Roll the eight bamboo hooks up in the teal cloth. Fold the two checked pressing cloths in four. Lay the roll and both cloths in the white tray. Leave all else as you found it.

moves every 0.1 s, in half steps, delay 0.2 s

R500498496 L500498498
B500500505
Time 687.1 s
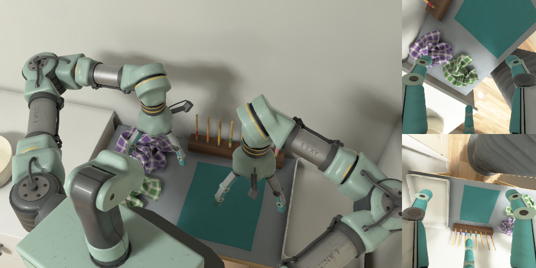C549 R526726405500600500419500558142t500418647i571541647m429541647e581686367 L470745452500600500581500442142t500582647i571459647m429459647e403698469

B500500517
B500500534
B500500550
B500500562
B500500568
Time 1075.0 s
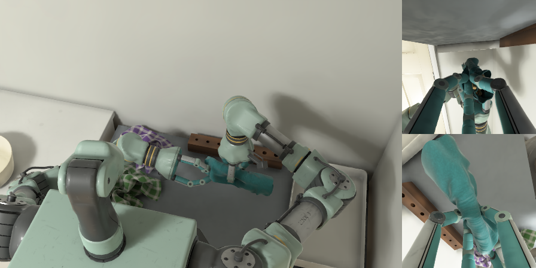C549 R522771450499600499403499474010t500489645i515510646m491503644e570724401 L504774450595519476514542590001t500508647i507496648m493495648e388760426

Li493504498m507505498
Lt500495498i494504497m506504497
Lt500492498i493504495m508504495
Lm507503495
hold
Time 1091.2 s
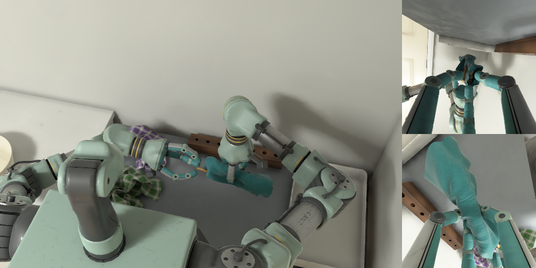C549 R522771450499600499403499474010t500489645i515510646m491502644e570724401 L496770455595519477506564577026t500521647i518489646m482489646e382756427

L520500491
L512498495
hold
hold
hold
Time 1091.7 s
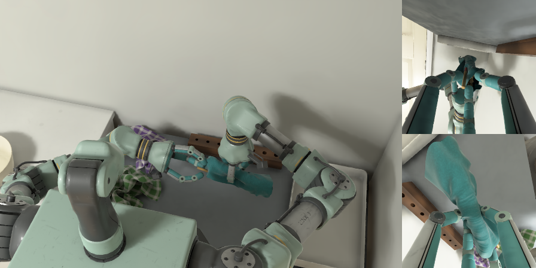C549 R522771450499600499403499474010t500489645i515510646m491502644e570724401 L499771454595519477506564577026t500521647i518489646m482489646e384757427

L498494492502500504500t500498499i498501499m502501499
L499492486504500508500t500494498i494504498m506503498
L497492486505500512500t500499500i499501500m501500500
L497494488503500514500t500497499i496503499m504502499
L498496492504500510500t500500501i501500501m499500501
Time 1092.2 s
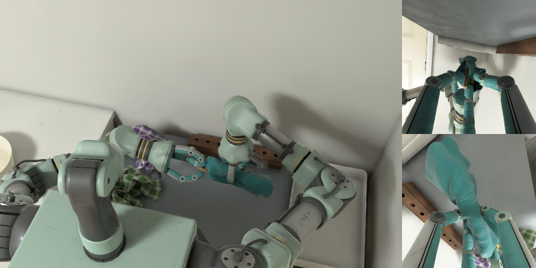C549 R522771450499600499403499474010t500489645i515510646m491502644e570724401 L499770453595523477504563578019t500517646i515491645m485491645e383755429

Lt500498499i497501499m502502499
Lt500501501i501499501m499500501
Lt500498499i496502499m503502499
Lt500494498i492505497m507504497
Lt500497501i497502501m502501501
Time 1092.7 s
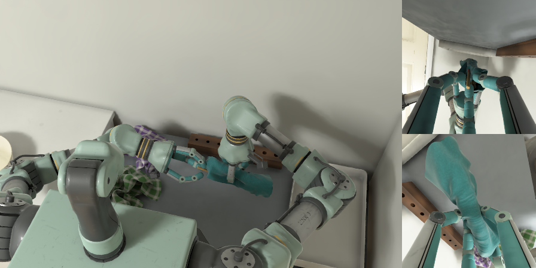C549 R522771450499600499403499474010t500489645i515510646m491502644e570724401 L499770452593527477501562579015t500516646i513493645m487492645e382753430

Lt500498502i499501502m501500502
Lt500499502i504497502m496497502
Lt500496501
Lt500494500
Lt500494499
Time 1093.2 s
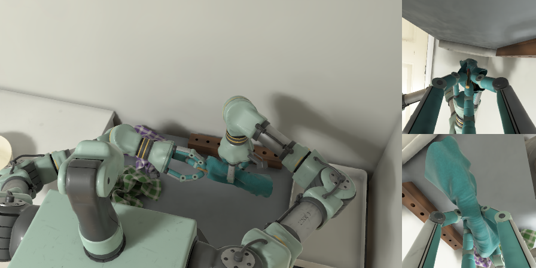C549 R522771450499600499403499474010t500489645i515510646m491502644e570724401 L499770452593527477501562579012t500511647i513493647m486492646e382753430

Lt500494499
Lt500495500
Lt500496500
Lt500497500
Lt500496498i494504498m506504498
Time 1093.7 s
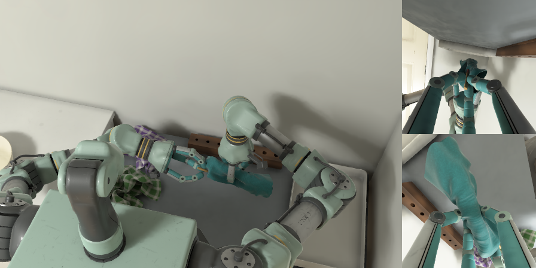C549 R522771450499600499403499474010t500489645i515510646m491502644e570724401 L499770452593527477501562579008t500503647i514492647m485491646e382753430

Lt500493495i488507494m511507494
Lt500491494i485509492m514508493
Li488507493
hold
hold
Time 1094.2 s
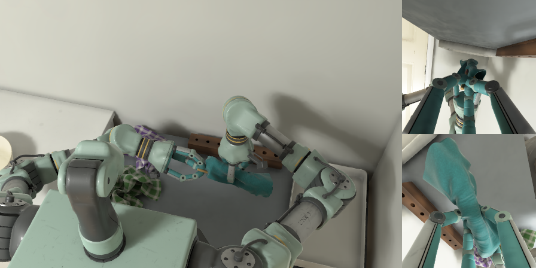C549 R522771450499600499403499474010t500489645i515510646m491502644e570724401 L499770452593527477501562579000t500499644i508495645m491495644e382753430

hold
hold
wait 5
L500496496t500494496i490506494m509505495
L500494494t500502499i495503497m505502498
Lt500513501i502498500m498498501
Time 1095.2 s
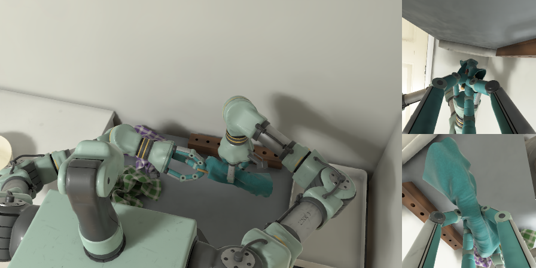C549 R522771450499600499403499474010t500489645i515510646m491502644e570724401 L499770452594527477501562579000t500501645i510495645m490495645e382753430

L500494494t500515502i504496501m496496502
Lt500512502m496496502
hold
hold
hold
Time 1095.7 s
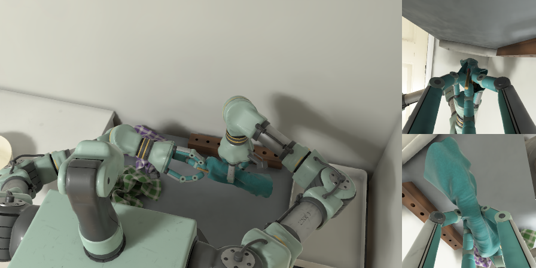C549 R522771450499600499403499474010t500489645i515510646m491502644e570724401 L499770451594527477501562579015t500516647i513492646m487492646e382753430

hold
hold
hold
hold
L498494494
